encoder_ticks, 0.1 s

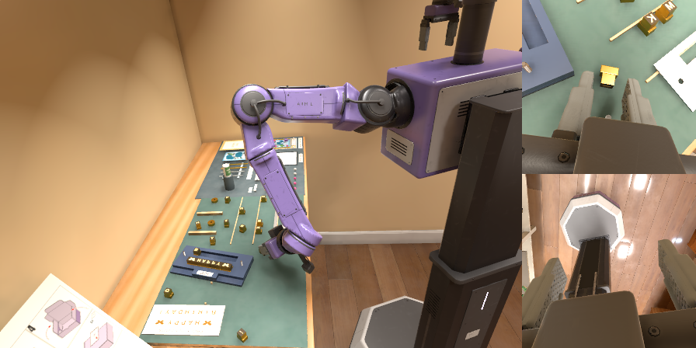R joints 152 50 65 110 -1 -127 101, 376 -195 499, 0 0 -100, 0 -100 0, 94. L joints 145 71 -81 123 -96 95 -32, 108 535 63, 71 28 -65, 37 -93 0, 31. Torso joints 828. Base. Camera -594 673 729, 85 -17 -50, -26 -96 -11
3781,2621,2789,3304,2033,606,3194,94,3700,2857,1125,3448,957,3133,1678,31,828,0,0,2048

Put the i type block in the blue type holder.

3781,2620,2789,3303,2033,606,3193,94,3702,2867,1125,3441,948,3141,1667,31,828,0,0,2048
